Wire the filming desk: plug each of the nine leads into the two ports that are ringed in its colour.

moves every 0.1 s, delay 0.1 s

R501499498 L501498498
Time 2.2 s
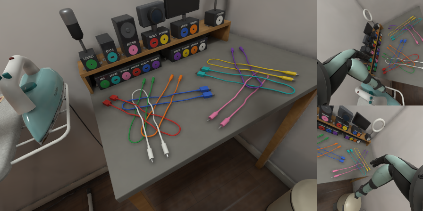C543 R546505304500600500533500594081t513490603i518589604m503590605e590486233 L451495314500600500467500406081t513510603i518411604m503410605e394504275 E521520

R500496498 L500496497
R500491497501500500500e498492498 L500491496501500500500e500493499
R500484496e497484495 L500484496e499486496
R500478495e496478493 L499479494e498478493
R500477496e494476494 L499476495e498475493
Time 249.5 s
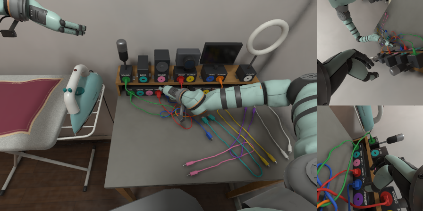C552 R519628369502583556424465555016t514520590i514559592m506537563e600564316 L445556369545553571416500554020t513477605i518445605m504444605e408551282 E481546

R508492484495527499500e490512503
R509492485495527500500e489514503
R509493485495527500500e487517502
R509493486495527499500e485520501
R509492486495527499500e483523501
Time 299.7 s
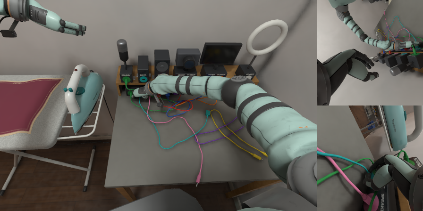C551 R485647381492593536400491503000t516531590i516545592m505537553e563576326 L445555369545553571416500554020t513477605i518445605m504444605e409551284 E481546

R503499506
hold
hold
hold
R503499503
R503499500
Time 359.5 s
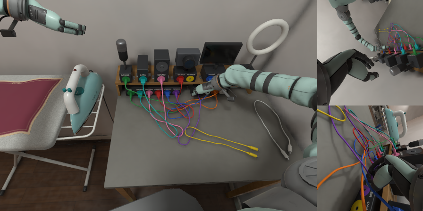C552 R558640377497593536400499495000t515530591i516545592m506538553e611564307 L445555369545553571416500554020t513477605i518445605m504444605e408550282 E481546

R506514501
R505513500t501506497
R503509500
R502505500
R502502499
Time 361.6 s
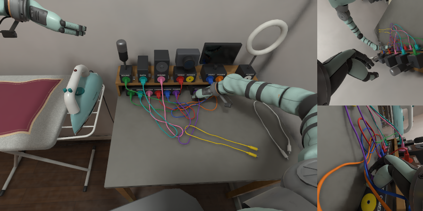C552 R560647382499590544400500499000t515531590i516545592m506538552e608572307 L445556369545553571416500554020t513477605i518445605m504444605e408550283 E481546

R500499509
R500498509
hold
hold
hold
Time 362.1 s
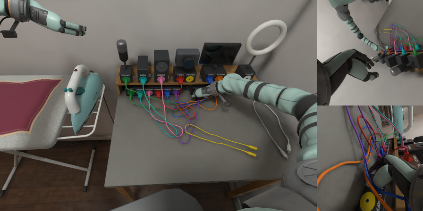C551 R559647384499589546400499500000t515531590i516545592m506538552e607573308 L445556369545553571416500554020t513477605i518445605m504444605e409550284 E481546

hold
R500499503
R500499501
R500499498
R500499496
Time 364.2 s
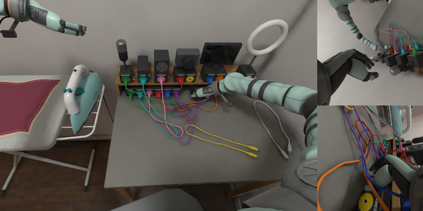C552 R559640379499590543400499500012t515522591i515555592m506537562e612565305 L445556369545554571416500554020t513477605i518445605m504444605e408550282 E481546

R491453478501510500500e512446498
R493457478501512500500t500501500e507448497
R498469479501512500500e504459495
R501479480500511501500e506475492
R504484479500512501500
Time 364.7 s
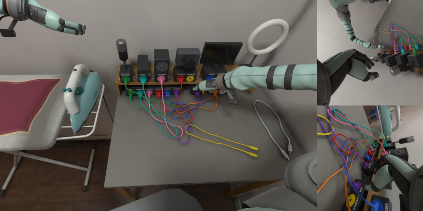C552 R557622369508589545402499519011t514523591i515555592m506537562e618540301 L445555369545553571416500554020t513477605i518445605m504444605e408550283 E481546

R512494473501517500500
R521501467502521499500
R527505463503524499500
R530508461503526499500
R531510460503527500500
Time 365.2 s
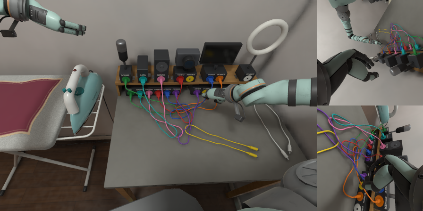C552 R568622353525588541415499553010t515523591i515555592m506537562e626539287 L445555369545554571416500554020t513477605i518445605m504444605e408550283 E481546

R532511459503527500500
R532511459502528499500
R532511459502528499500
R534511458502527498500
R534511458502527498500
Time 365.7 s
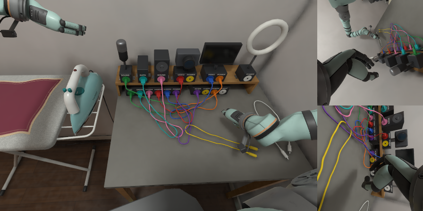C552 R588629328545585527456495590010t515523591i515555592m506537562e629538282 L445556369545554571416500554020t513477605i518445605m504444605e408550283 E481546

R530514462502528498500
R525518467501529498500
R518521474500528497500
R512524481500526497500
R507520487500521498500
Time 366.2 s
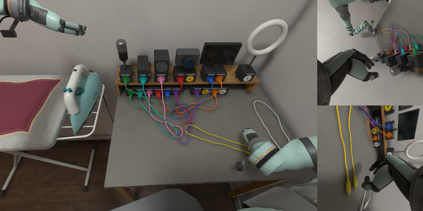C552 R600637313555583506500493600010t515523591i515555592m506537562e631554279 L445556369545554571416500554020t513477605i518445605m504444605e408550283 E481546

R503513491500514498500
R501506494499507499500
R500501497499503499500
hold
hold
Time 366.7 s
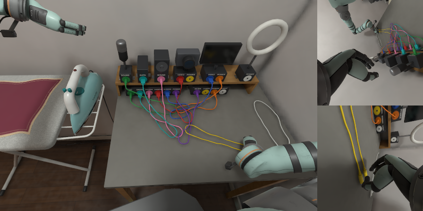C552 R601643310557582495519493598010t515523591i515555592m506537562e630562278 L445556369545554571416500554020t513477605i518445605m504444605e408550283 E481546

R500503498500502500500
R500508498500504500500
R500513498500505500500
R500515498501504500500e496516501
R500512498
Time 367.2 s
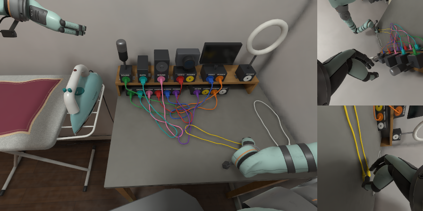C552 R602648309557582492524493597010t515523591i515555592m506537562e629568277 L445556369545554571416500554020t513477605i518445605m504444605e408550283 E481546

R499507499
hold
R500501499
hold
Rt503499501
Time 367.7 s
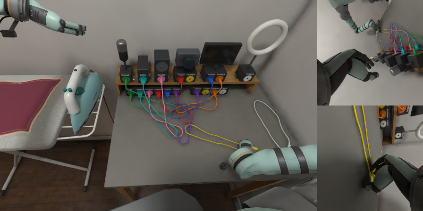C552 R602650310556582492525492597010t513524590i515555591m506537562e629569278 L445556369545553571416500554020t513477605i518445605m504444605e408550283 E481546

Rt502501501i500497500
Rt502504501i500495500
hold
Ri501495500
Ri501495500
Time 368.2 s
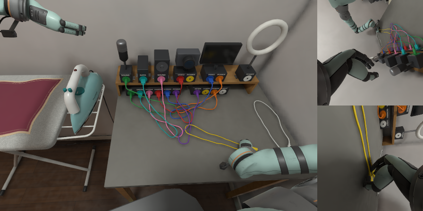C552 R602650310556582492525492597006t513526590i515552592m506537562e629569278 L445556369545553571416500554020t513477605i518445605m504444605e408550283 E481546

R501501498t502502500i501495500
Ri501495500
Rt501502500i500495500
Rt501503500i500495500
Rt501503501
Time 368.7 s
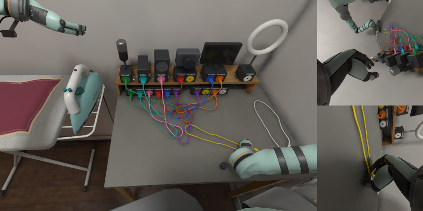C552 R602650310556582492525492597000t514529590i515547591m506537562e629569278 L445556369545553571416500554020t513477605i518445605m504444605e408550283 E481546

Rt501503501i501495500
Rt501500499i501498499
Rt501503498i501495498m500500498
Rt501505498i501494497m500500497
R500501498t501505498
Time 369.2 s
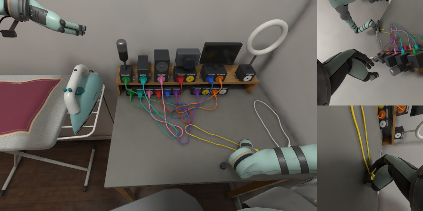C552 R602650310556582492525492597000t514530590i516546591m506537561e629569278 L445556369545553571416500554020t513477605i518445605m504444605e408550283 E481546

R500498498m500500497
R500493498
R501484498m500500497
R500477498t501503499i501496499
R499477499t500502499i500498499m500500497
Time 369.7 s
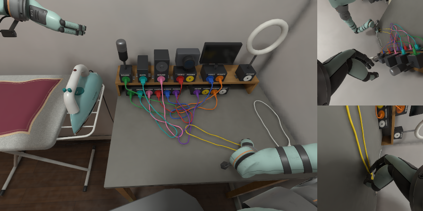C552 R602646309556582492525493597000t514531590i516545591m506537557e629564277 L445555369545554571416500554020t513477605i518445605m504444605e408550283 E481546

R499483499m500500499
R500491499i500497499
R500496499m500500501
hold
hold
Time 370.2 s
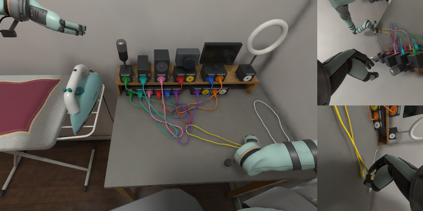C552 R602640309556582492525493597000t514530590i516545592m506537556e630561278 L445556369545554571416500554020t513477605i518445605m504444605e408550283 E481546

R497497503500497500500
R494495509499492501500
R490494516499484502500
R486492523500478502500
R483490527500475503500t501504499m500500501
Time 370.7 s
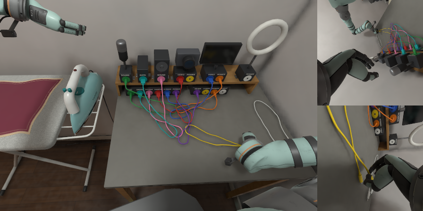C552 R598639315556583500508494600000t514530590i516545592m506537556e630556280 L445556369545554571416500554020t513477605i518445605m504444605e408550283 E481546

R483490528499473503500i501497498
R484491527499472503500i501496498m500500499
R485493526499472503500t501505498i501495497
R487497524498472503500t501506498m500500498
R488499522497472502500t501506497i501494497m500500498
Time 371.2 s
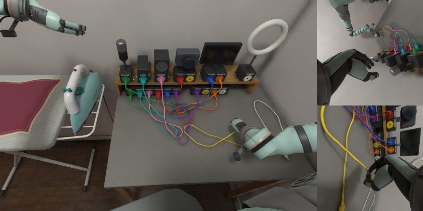C552 R590636331545586525459495591000t515530591i516545592m506537556e629544282 L445556369545554571416500554020t513477605i518445605m504444605e408550283 E481546

R489501520497472502500
R490501521498472502500t501506497m500501498
R490501521498472502500
R490501521497472502500
R490503521497473502500
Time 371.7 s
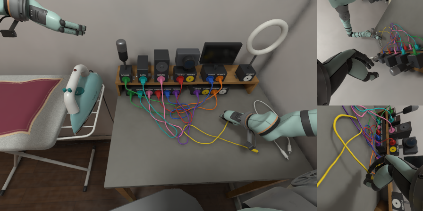C552 R583637344525588539418498558000t515531590i517544592m506538553e628542284 L445556369545554571416500554020t513477605i518445605m504444605e408550283 E481546

R489503523497474501500
R489505526497476501500
R490506529497477501500e489523521
R490507530497479500500e486527523
R491508529498481499500
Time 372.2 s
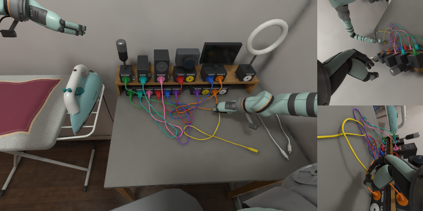C552 R577641361503591541401499510000t515531590i517544592m506538553e623553293 L445556369545554571416500554020t513477605i518445605m504444605e408550282 E481546

R491506526499486500500
R492504522499491500500
R493503518
R494502516500499500500
R495501514t500504498i499496497
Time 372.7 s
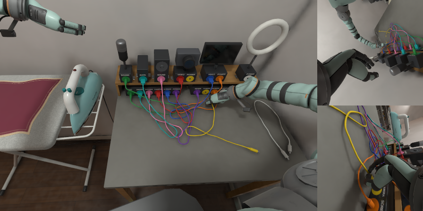C552 R573645372497592539400499495000t515531590i517544592m506538553e615562302 L445555369545554571416500554020t513477605i518445605m504444605e408550282 E481546

R495501513i499497498m500500501
R496501510t501503499m500499502
R497500505t501503499m500499503
hold
R499498500500500499500m500500502
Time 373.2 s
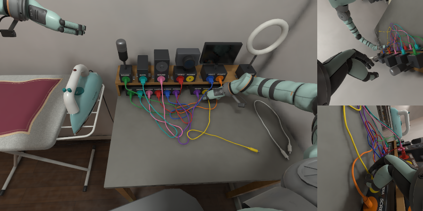C552 R571646378497592539400499495000t514530591i516545592m506537555e612565305 L445555369545554571416500554020t513477605i518445605m504444605e408550282 E481546

hold
hold
R499499501499499500500
R499499504499498500500
R499499505
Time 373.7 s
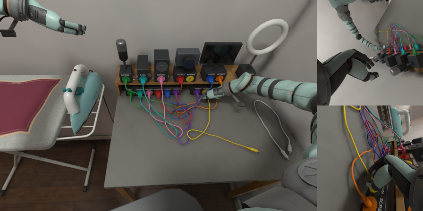C552 R571646379496592539400499493000t514530591i516545592m506536556e610566307 L445555369545554571416500554020t513477605i518445605m504444605e408550282 E481546

R499499505t501504498i501496498
R499499505499500500500t501505498m500501500
R499500504i501495497m500501499
R499500503t501506497m500501498
Ri501494497m500500498
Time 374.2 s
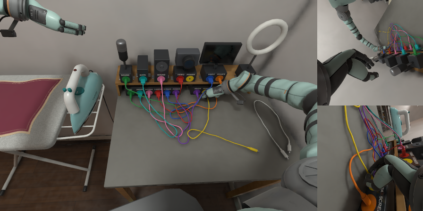C552 R571646382496592539400498493000t515531591i516545592m506538555e608567309 L445555369545553571416500554020t513477605i518445605m504444605e408550283 E481546

Rm500500498
hold
R499499502498499499500
R499499503
R499499504
R499499506
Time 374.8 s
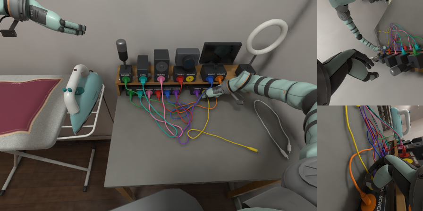C552 R571646382496592540400499493000t515531590i516545592m506538553e608568309 L445555369545553571416500554020t513477605i518445605m504444605e408550284 E481546

R499499509
R499499510
R499500511
hold
hold
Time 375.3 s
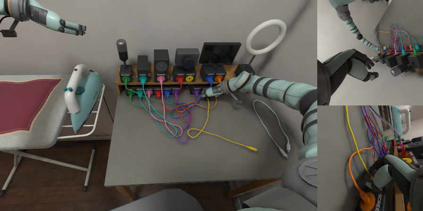C551 R572646385497590543400499494000t516531590i516545592m506538553e608569310 L445555370545553572416500554020t513477605i518445605m504444605e408550285 E481546

hold
hold
R498501507
R497501506
hold
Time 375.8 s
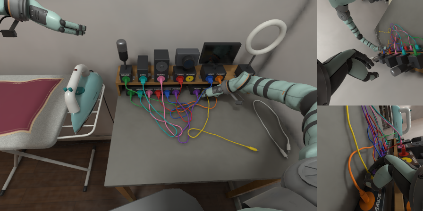C551 R571646385497590544400499495000t516531590i516545592m506538553e608569310 L445555369545553571416500554020t513477605i518445605m504444605e408550285 E481546

R497501508
R497501509
R497501510
hold
R500502503499500500500
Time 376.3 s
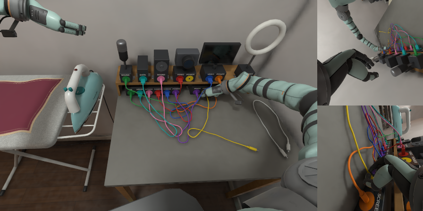C551 R571646386497589546400499496000t516531590i516545592m506538553e608569310 L445555369545553572416500554020t513477605i518445605m504444605e408550285 E481546

R500502503
hold
hold
hold
R499499501494498498500
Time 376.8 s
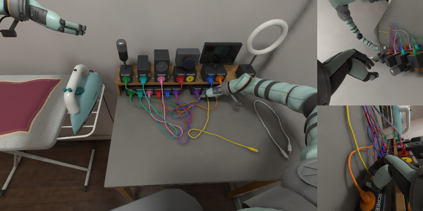C552 R572647384496589546400498496000t515531590i516545592m506537553e609569307 L445555369545553571416500554020t513477605i518445605m504444605e408550283 E481546

R498499500492497498500
R498499500491497497500
R498499500490496497500
R498500501490496498500
hold
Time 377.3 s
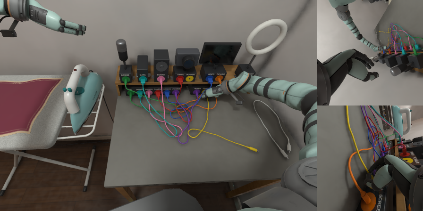C551 R572647383497591541400500494000t514531590i516545593m506537553e608568309 L445555369545553571416500554020t513477605i518445605m504444605e408550284 E481546

hold
hold
R497499502t501504498i501495496
Rt501499499i500501498m500499504
Rt500494501i499508499m500501506
Rt500492502i498510500m499501507
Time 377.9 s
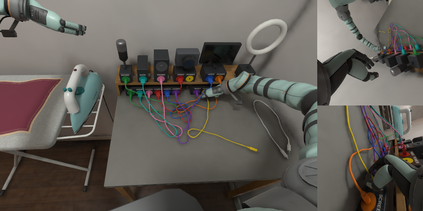C551 R571647383497591541400500494000t514530590i516548591m506537556e608568309 L445555369545553571416500554020t513477605i518445605m504444605e408550284 E481546

Rt500493501i499508500m499500506
Rm499499506
Rt500499499m500499505
hold
R497497502m500501502
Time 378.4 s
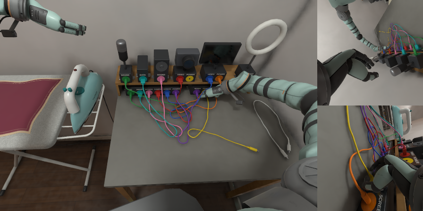C551 R572647383497591541400500493010t514523591i515555591m505536564e608568309 L445555369545553571416500554020t513477605i518445605m504444605e408550284 E481546

R497493500
R498488494493498498500
R499482486493499498500
R503478475495504499500
R511476465498511500500m500500499
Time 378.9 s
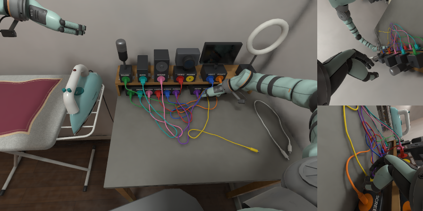C552 R572642378498593537400501494010t514524590i515556592m505537565e614560304 L445556369545554571416500554020t513477605i518445605m504444605e408550282 E481546

R517478459499517500500
R521482459500523500500m500500498
R519487464501524500500
R514492471501521500500
R510494476500518500500m500500499
